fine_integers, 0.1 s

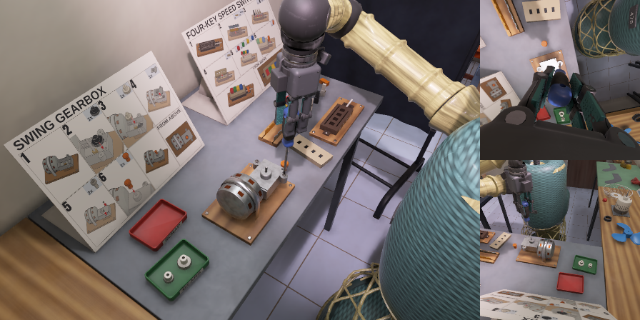R 463 78 249, 0 0 -100, -85 52 0, 31. Camera 190 639 761, 41 -56 -72, -81 -59 0
46320,7779,24933,-15338,27415,-8,3090

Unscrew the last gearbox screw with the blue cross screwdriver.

46275,7756,25429,-15862,27218,-23,0
